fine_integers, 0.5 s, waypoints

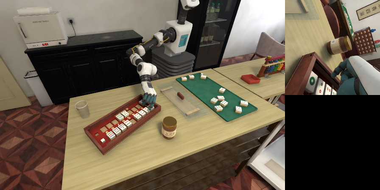R 526 -651 60, 15 -45 -88, 99 10 12, 29, tips 14 16 124, 15 77 126, 7 44 66, -10 42 59, -22 41 53. Base. Camera 1071 -984 611, -70 39 -60, 50 86 -3
52570,-65132,5956,18345,19665,-3162,2880,1437,1648,12423,1481,7682,12583,668,4373,6645,-1007,4180,5869,-2160,4059,5313,0,0,0

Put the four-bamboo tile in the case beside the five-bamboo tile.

59174,-49682,8218,12033,23527,-2257,2864,1440,1668,12423,1480,7604,12482,667,4399,7397,-995,4055,6590,-2097,3955,5809,7,-6,0
